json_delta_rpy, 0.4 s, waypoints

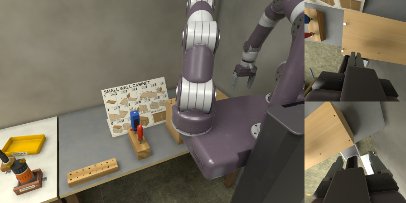R 381 -275 1122, -1 0 -100, -20 -98 0, 80. L 412 28 1103, 0 2 -100, 10 -99 -2, 6. Base. Camera -359 435 1659, 79 -22 -57, -27 -96 -2

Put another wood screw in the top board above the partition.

{"left": {"position": {"x": 1.4, "y": -104.4, "z": -15.0}, "rotation": {"roll": -0.7, "pitch": 0.2, "yaw": 1.0}, "grip": 0.00}, "base": {"forward": 0.1, "left": -0.4, "turn_left": 0.0}}
